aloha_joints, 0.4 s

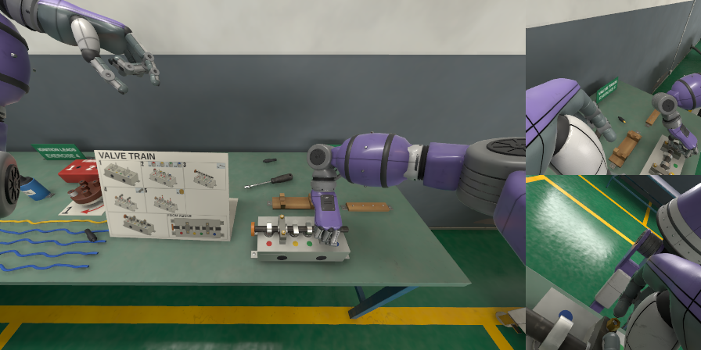R joints 97 35 -108 84 117 -95 -134, 374 -175 110, -5 0 -100, -100 -1 5, 10, tips 17 29 107, 17 65 108, 6 43 74, -10 40 66. L joints 90 41 -20 73 102 -111 13, 462 224 488, -41 -49 -77, -77 64 0, 25, tips 15 -19 125, 15 -75 125, 6 -43 74, -10 -40 66. Torso joints 514. Base. Head 0 42. Camera 117 0 576, 74 0 -67, 0 -100 0
[1.577, 0.710, -0.346, 1.269, 1.785, -1.931, 0.226, 0.26, 0.015, -0.019, 0.125, 0.015, -0.075, 0.125, 0.006, -0.043, 0.074, -0.010, -0.040, 0.066, 1.694, 0.605, -1.883, 1.462, 2.038, -1.666, -2.346, 0.10, 0.017, 0.029, 0.107, 0.017, 0.065, 0.108, 0.006, 0.043, 0.074, -0.010, 0.040, 0.066, 0.514, 0.000, 0.000, 0.000, -0.001, 0.739]

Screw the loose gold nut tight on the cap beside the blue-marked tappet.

[1.576, 0.710, -0.346, 1.269, 1.785, -1.930, 0.227, 0.26, 0.015, -0.019, 0.125, 0.015, -0.075, 0.125, 0.006, -0.043, 0.075, -0.010, -0.040, 0.066, 1.727, 0.516, -1.939, 1.543, 1.859, -1.770, -2.634, 0.10, 0.017, 0.029, 0.106, 0.017, 0.065, 0.108, 0.006, 0.043, 0.074, -0.010, 0.040, 0.066, 0.514, 0.000, 0.000, 0.000, -0.002, 0.738]
